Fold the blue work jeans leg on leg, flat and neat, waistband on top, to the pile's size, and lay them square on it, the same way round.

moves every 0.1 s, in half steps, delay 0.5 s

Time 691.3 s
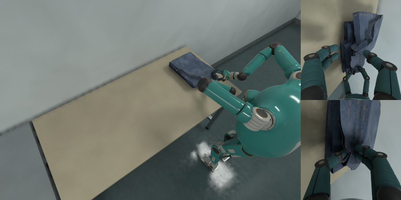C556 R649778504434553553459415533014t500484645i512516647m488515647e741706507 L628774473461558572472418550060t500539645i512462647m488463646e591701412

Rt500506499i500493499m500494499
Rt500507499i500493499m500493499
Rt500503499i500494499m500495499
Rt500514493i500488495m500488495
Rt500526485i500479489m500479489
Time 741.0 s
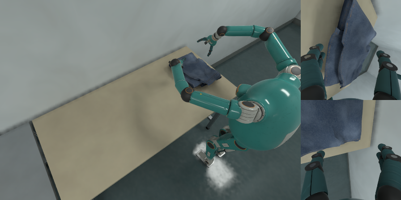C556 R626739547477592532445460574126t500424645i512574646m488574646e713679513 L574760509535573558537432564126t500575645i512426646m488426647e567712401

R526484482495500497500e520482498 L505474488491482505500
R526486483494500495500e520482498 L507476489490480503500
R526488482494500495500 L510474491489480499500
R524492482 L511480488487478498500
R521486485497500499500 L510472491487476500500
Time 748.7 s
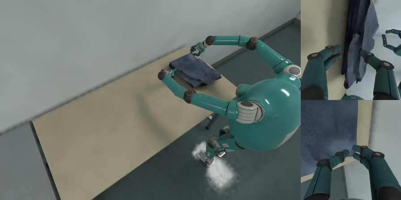C556 R608762556470587540448450569008t500487645i512512647m488512647e695696508 L565776504557555561538416540045t500532645i512470646m488470646e575728409

L518504498508502493500
L519504500508502493500
L515504500506502494500
L512502498505502496500
hold
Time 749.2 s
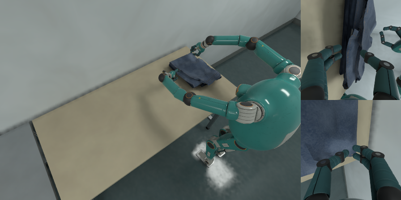C556 R608762556470587540448450569008t500487645i512512647m488512647e695697508 L570777503562547563533412534045t500532645i512470646m488470646e575731407

hold
hold
hold
R500502500 L501502502t500496500i500504500m500504500
R500504500 L503504503t500495500i500505500
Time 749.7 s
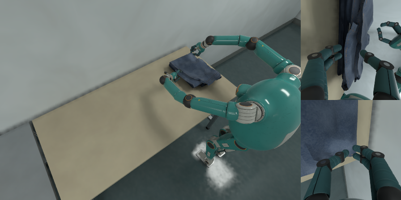C556 R608761556470587540448450569008t500487645i512512647m488512647e695696508 L573778503564542564530409529045t500532645i512470646m488470646e575735405

R500508500 L503506503t500495500m500504500
R500510500 L503506501t500495500i500505500m500504500
R500512500 L501504502t500495500i500504500m500504500
R500514500 L501504502t500495500i500504500m500504500
R500516500 L503502501t500495500i500504500m500504500
R500516500 L503502501t500495500i500504500m500504500
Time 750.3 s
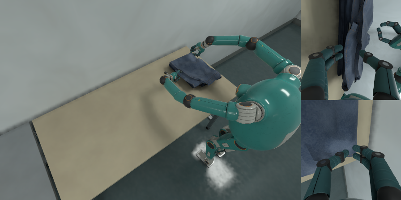C556 R608762556470587540448450569008t500487645i512512647m488512647e695697508 L574778504564542564530409529037t500527645i512474646m488473646e575735405

R499516498 L501502502t500495500i500504500m500504500
R500516500 L501502502t500495500i500504500m500504500
R500516500 L503502501t500495500i500504500m500504500
R500516500 L503502501t500495500i500504500m500504500
R500516500 L503502501t500495500i500504500m500504500
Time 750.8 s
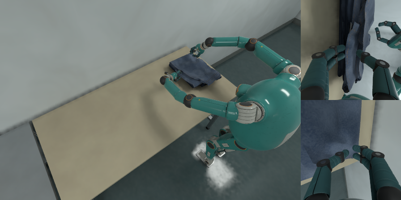C556 R608767556470587540448450569008t500487645i512512647m488512647e694699508 L574779504564542564530409529023t500520645i512480646m488479646e576735406

R503516501 Lt500495500i500504500m500504500
R502518499 L503500503t500495500i500504500m500504500
R500518500 Lt500495500i500504500m500504500
R498516501 Lt500495500i500505500m500504500
R500514500 Lt500495500i500505500m500504500
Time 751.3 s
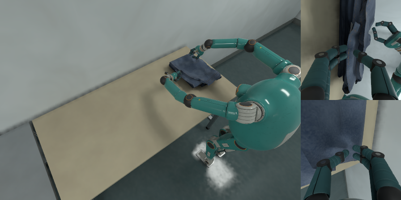C556 R608771556470587540448450570008t500487645i512512647m488512647e694702508 L575780504564542564530409529011t500513645i512485646m488484646e576735406

R500512500 Lt500495500i500505500m500504500
R500510500 Lt500495500i500505500m500504500
R500510500 Li500505500m500504500
Rt500499501e495496497 Li500506499m500505500
R500506500 Li500507499m500505500
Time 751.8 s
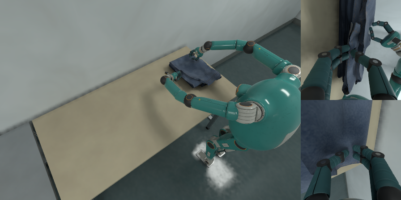C556 R608775556470587540448450569008t500487645i512512647m488512647e693705507 L575780505564542564530409529000t500506645i512491647m488490646e577735407

Lm500506500
R500504500 Lm500507499
Rt500497502 Lt500487493i500510495m500510495
Rt500496502 Lt500477486i500518490m500518490
Lt500469478i500525485m500523485
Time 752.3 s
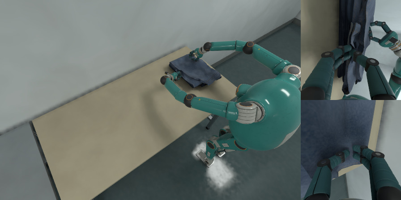C556 R608776556470587540448450569006t500489645i512512647m488512647e692705507 L575780505564542564530409529000t500503646i512495647m488493647e577735407

Rt500495502
L499500503t500474481m500521487
Rt500495502 L501498504500498500500i500520488
R499504503t500494502 L504498505t500481485i500515490m500515491
R499506503 L502500506498496501500
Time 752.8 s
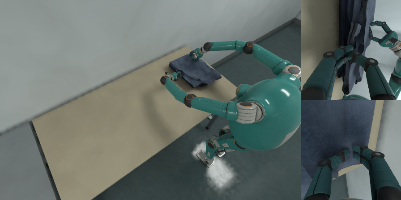C556 R608777556470587540448450569006t500489645i512512647m488512647e692705507 L575780505564542564530409529000t500499644i512498646m488499646e577735407

R497506503 L503498510498494501500t500482486
R497506505 L503498510498494501500t500484488
R495508506 L500498508498494501500
R496508508 L499498509500492500500
R496508508 L497500509501492502500
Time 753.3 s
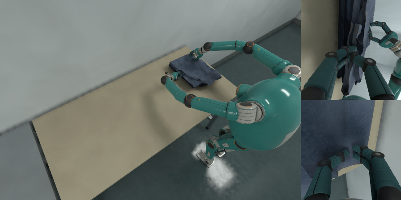C556 R607776556470587540448450569007t500488646i512512647m488512647e692705507 L576780506563543565530410530000t500490640i512506643m488504643e576736406

R496508508t500496501 L494500508498492501500
R496508508 L494498508498492501500
R496508508 L494500508500492500500
R494508508 L494500508500492500500
R494508508 L493498511498490501500
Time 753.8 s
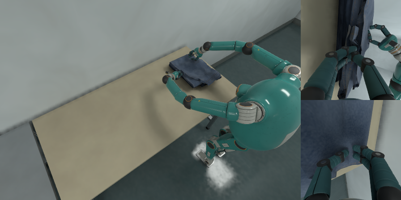C556 R607776557470587540448450569008t500487646i512512647m488512647e691706505 L576779508558544568529410533000t500490640i512506643m488504643e575736403

R496508508 L493498511499490503500
R496508508 L495500510500492500500
R494508508t500497502 L492500509500492500500
R495508510502502499500 L491500511500492500500
R494508508t500498502 L491500511498492501500
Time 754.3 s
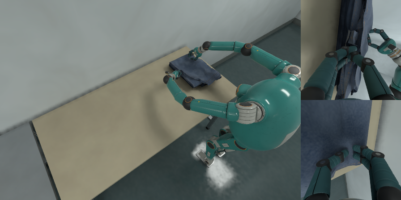C556 R606776559470587539448450570009t500486645i512512647m488512647e689708504 L574779510552545573526411537000t500490640i512506643m488504643e574736402

R494508508 L493500511498490501500
R495508510 L491500511498490501500
R495510510t500498501 L491502511500492500500
L491500511501492502500
R496510508 L492502509498494501500
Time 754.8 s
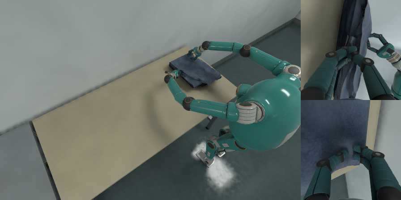C556 R605776560471587540448450570009t500486646i512512647m488512647e686709502 L572779513546546576523411539000t500490640i512506643m488504643e573735401

Rt500498501 L492500509498494501500
R496510508 L495502510
L495502506500496500500
R497510505 L497502505
L497502503
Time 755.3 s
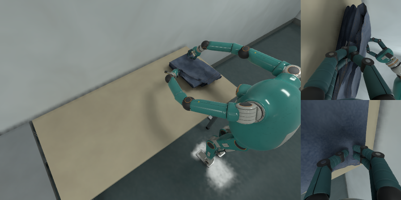C556 R604776561471587540448450570009t500486646i512512647m488512647e684711500 L570778515540547579521412541000t500490640i512506643m488504643e573735401

Rt500499501
hold
hold
hold
R499508504
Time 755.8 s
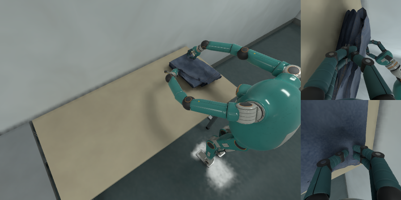C556 R603776562471587540448450570008t500487646i512512647m488512647e682712498 L569778516538547580520412542000t500490640i512506642m488504643e573735402

L497502503
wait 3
R499506504 L498502501
R499500504 L495502497
R499494503t500498500 L492502494
R499488503 L489502491
R499482503 L488502489
R500478500t500501500 L488502487
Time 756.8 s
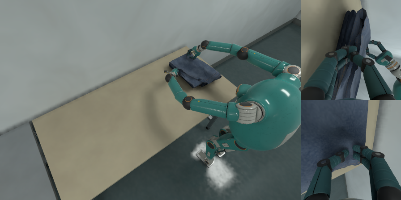C556 R603776562471587540448450570008t500487646i512512647m488512647e682712498 L569778516538547580520412542000t500490640i512506643m488504643e573735402

R500478500 L488502487
R502480499t500502500 L488502487
R499480498t500502499 L488504487
R500480500t500502499 L488504487
R500480500t500502499 L488502489t500515506i500490504m500492504
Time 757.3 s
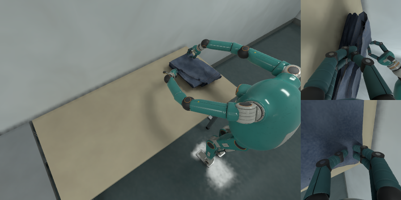C556 R603772562470587540448450570010t500484646i512512647m488512647e684709500 L566779514538547580520412542000t500490640i512506642m488504642e572735400

R502484499 L491502490
R499488498 L493502492t500514505
R500492500 L496502493i500492503m500493503
L497502497t500512504
Lm500492503
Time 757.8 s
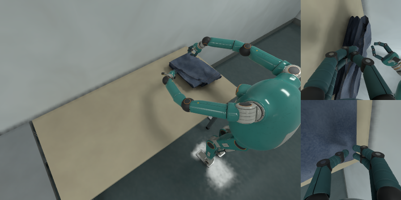C556 R603766562471587541449450570008t500487645i512512647m488512647e685705502 L563779510538547580520412542000t500491641i512505643m488503643e571735398

Li500491504
Lt500512505i500490504m500491504
hold
Lm500490504
R499502498 L502500499t500512505i500489505
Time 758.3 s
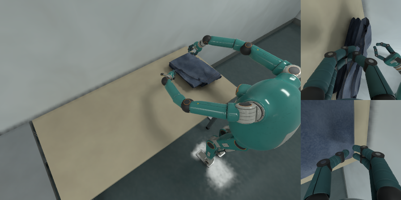C556 R603764562471587540448450570008t500487645i512512647m488512647e686703502 L561779509538547580520412542000t500495640i512504643m488503643e571735397

Lm500489505
Lt500513505
Lt500513504i500488505
Lm500488505
Lt500513504i500487505
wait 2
Lt500512504i500487506m500488506
hold
Li500487506m500488506
Lt500511504i500487506
hold
Lt500511503i500487506
hold
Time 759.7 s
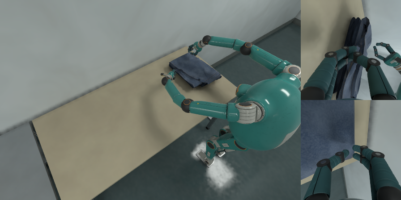C556 R603764562471587540448450570008t500487645i512512647m488512647e686704502 L562779509538547580520412542000t500499638i512507642m488507642e571735397

hold
R505498496 L501500496m500487506
R510494491 L501500491t500515504i500481507m500482507
R517488486501500502500 L503500484500502500500t500529506i500471508m500471508
R519486481e542466527 L505502482500504500500t500540505i500458508m500458508
R525484478501500502500e544460526 L506502479500504500500t500538505i500459508m500459508
R530484474501500502500e547462523 L509502476500506500500t500536504
R535480470503498501500 L511498474502506499500t500514500i500481500m500482500
R539478465503498501500 L512500471502506499500t500505501i500490499m500491499
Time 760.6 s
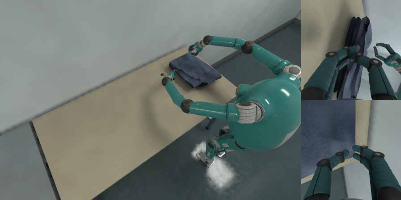C556 R605763560470586541449449569008t500487645i512512647m488512647e690701505 L562779507538547580521412542000t500500637i512508640m488508640e570735394

R543484462501500502500 L513506467500508500500t500500501i500495499m500495499e491498471
R542482460501500502500 L515500468502508499500t500497501m500499499e489494472
R542484460503500501500 L516500470501508497500t500497501e493498471
R544490461503500501500 L518500469499508498500
R543492462503500501500 L520500471500508500500t500498501i500501499m500501499
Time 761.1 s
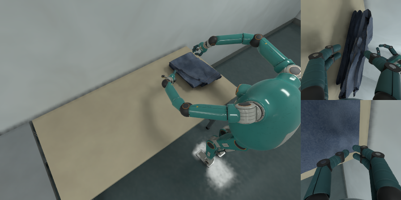C556 R614758553468585543449447568008t500487645i512512647m488512647e704690512 L565780500542546578522411541061t500542643i512464648m488464648e568736387

R542492460503500501500e539476503 L519500473502506499500
R542496460503500501500e536478501 L521500475502506499500m500501500
R542500460503500503500e537486503 L521500475500506500500
R544504459e535492504 L523500474500506500500t500499501
R542504460503500501500e532494503 L526500475499506498500
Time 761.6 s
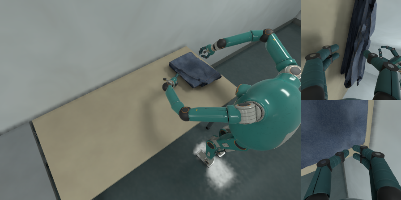C556 R626755542467583545451444566008t500487645i512512647m488512647e717682515 L569780492548546575525411538059t500539644i512463647m488463647e566735380

R542504460505500503500e530496501 L526498477501506497500i500501500
R542508460503500503500e528500502 L527498479502506499500t500499500
R544512459503500503500e526502502 L529500478500506500500
R542512460503500503500 L530498480500506500500
R540512460505500503500 L530498480500506500500
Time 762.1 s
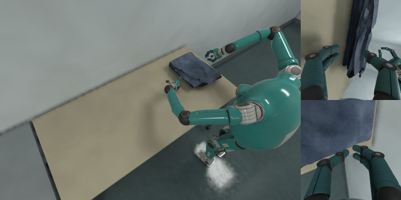C556 R638754530464580548452440564008t500487645i512512647m488512647e727679515 L576779484553545572526411536056t500537645i512464647m488464647e565735372

R538514461 L528498483502506499500
R535514464503500501500 L527498485
R530514470503500501500 L526498488499504498500
R525514473503500501500 L522500491
R521512479e503506501 L519500492500504500500
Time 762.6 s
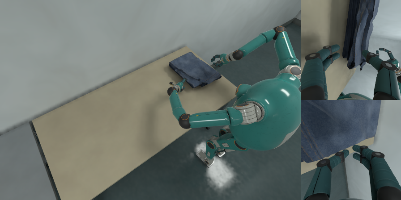C556 R649757520461577551454436562008t500487645i512512647m488512647e734679516 L583779479556545570528411535055t500537645i512465647m488464647e564734367

R518510484e497502499 L513500494
R513506488503500501500 L510500497
L506500498
L502498499
hold
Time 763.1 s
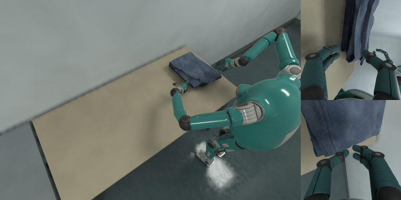C556 R657761512460575553455434560008t500487645i512512647m488512647e737683517 L590779475559544568529410533055t500537645i512465647m488464647e564734364

R499502498
hold
R500502500 L503500501
R500504500 L506500505502502499500
R500508500 L509500510
R500510500 L512500511
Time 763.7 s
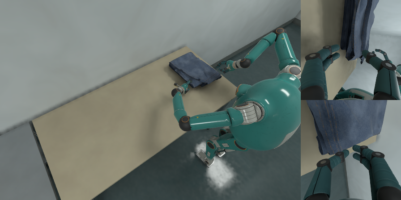C556 R658761511460574554456433559008t500487645i512512647m488512647e737683517 L591779475559544568529410533055t500537645i512465647m488464647e564734363

R501512502 L512500513499502498500
R501512502 L514500512501502497500
R500512500 L514500512
R498512501 L514500512502502499500
R498512501 L512500513
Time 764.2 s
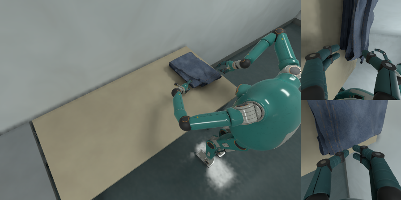C556 R658763510460574554455433559008t500487645i512512647m488512647e736684517 L593779476560543568529410532055t500537645i512465647m488464647e564734365

R500514500 L512500513
R502512499 L512500513502502499500
R500510500 L514500512
R500508500 L509500510
R500506500 L506500506
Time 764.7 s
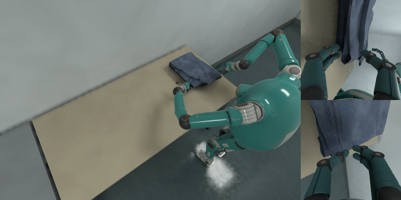C556 R658766511460574554456433559008t500487645i512512647m488512647e735687518 L597779479562542567528409531055t500537645i512465647m488464647e565736368

L503500503499500498500
hold
hold
hold
R500502500 Lt500495500i500505500m500506499
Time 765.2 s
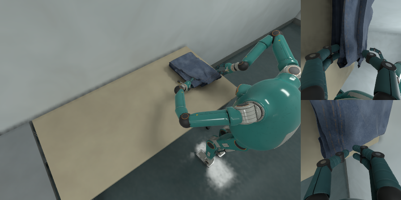C556 R658769511460574554456433559008t500487645i512512647m488512647e735689518 L600779483562541567529409530055t500537645i512465647m488464647e566737371

L499500498
R500504500 Lt500495500i500505500
R500506500 Lt500495500i500505500m500505500
R500508500 L499500498t500495500i500505500m500504500
R500508500 Lt500495500i500505500m500504500
R500508500 L497500499t500495500i500505500m500505500
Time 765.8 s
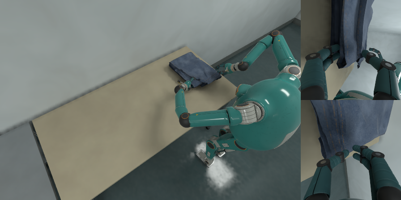C556 R658769511460574554455433559008t500487645i512512647m488512647e735689518 L600779483563541566528409530048t500533645i512468647m488468646e566737371

R500510500500502500500 L497502499t500495500i500505500
R501510502 Lt500495500i500505500m500504500
R500510500 Lt500495500i500505500m500505500
R500510500e496500499 L499500498t500495500i500505500
R500510500 Lt500495500i500505500m500505500
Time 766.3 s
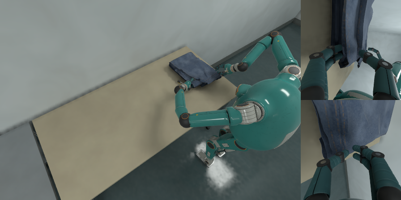C556 R658771511460574554456433559008t500487645i512512647m488512647e734691518 L599779482563541566528409530035t500526645i512475647m488473646e566737371

R500508500 Lt500495500i500505500m500505500
R502512499 L499504498t500495500i500506500
R500510500 L497504499t500495500i500506500m500505500
R500510500 L497504499t500495500i500506500m500505500
R500510500 L497504499t500495500i500506500m500505500
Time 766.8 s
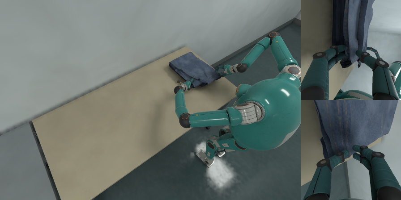C556 R658774511460574554456433560008t500487645i512512647m488512647e733692518 L599779482563541566528409530021t500519645i512482647m488479646e566737370

R500510500t500499501 L497506499t500495500i500506500m500505500
R500510500 Lt500494500i500507499m500505500
R500510500 L499504498t500494499i500507499m500505500
R500508500t500497501 Lt500493499i500508499m500506500
R500508500 Lt500497499i500508499m500507500
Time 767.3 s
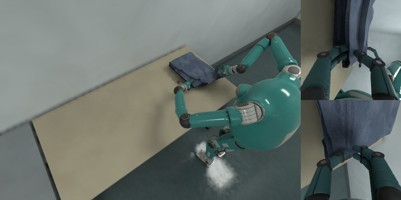C556 R658776511460574554456433560007t500488645i512512647m488512647e732694518 L599780481563541566528409530010t500513646i512488647m488484647e566738370

R501508502t500495502 Li500504498m500507499
R501508502t500494502 Lt500497498m500508499
Rt500492503 Lm500509498
hold
Rt500490504 Lt500490496i500507497m500507497
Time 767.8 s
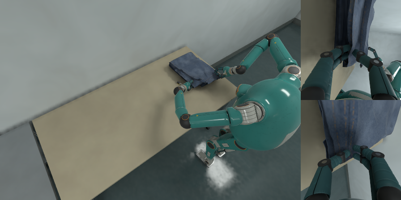C556 R658778510460574554456433560004t500491644i512512647m488512647e732696518 L599781481563541566528409530005t500512647i512492649m488488648e566738370

Lt500478490i500516493m500515493
Rt500489504 Lt500468482i500524488m500523487
Rt500488504 Lt500466478i500526485m500526484
Rt500487504 Lm500526485
hold
Rt500487505
Rt500486505
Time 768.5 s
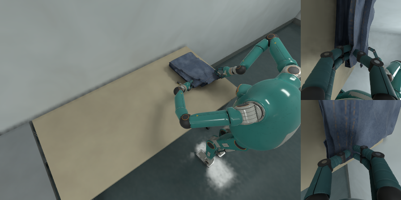C556 R658778510460574554456433560005t500490644i512512647m488512647e732696519 L599781481563541566528409530001t500512647i512494647m488494647e566738370

L499498503
Rt500486505 L499496503
Rt500485505 L501492502
L501490502
L501490504
Rt500485504 L501490504
L501492504
Rt500484504 L502494506
L504496505500498500500
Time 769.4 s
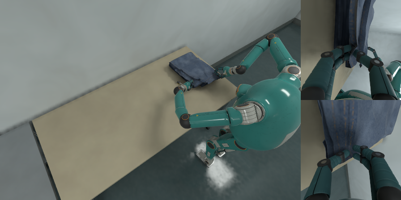C556 R658778511460574554456432559006t500489645i512512647m488512647e732696519 L599780481563541566528409530001t500512646i512494647m488494647e566738370

Rt500484504 L504498505
L504500505500498500500
Rt500484504 L505500509500496500500
L507500508
Rt500484505 L507500508500498500500
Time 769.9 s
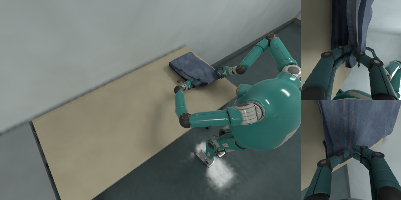C556 R658778511460574554456432559007t500488645i512512647m488512647e732696519 L599778482562541567528409530001t500512646i512494647m488494647e566737371

L509500508500498500500
L509500510500496500500
L510500512
L510500512502498499500
L509500510500498500500
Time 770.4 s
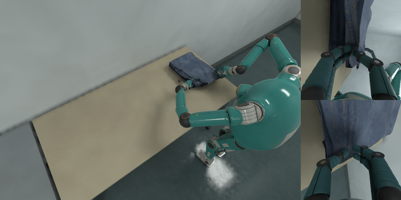C556 R658778511460574554456432559007t500487645i512512647m488512647e732696519 L601778484561541568527409531001t500512646i512494647m488494647e566736371

Rt500485504 L507502510500496500500
L507502508
L506502506
L506502506
Rt500485504
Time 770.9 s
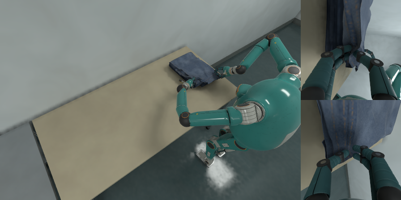C556 R658777511460574554456432559007t500487645i512512647m488512647e732696519 L603777486559541570526409531001t500512646i512494647m488494647e566736373

L503502503
hold
hold
hold
Rt500486504
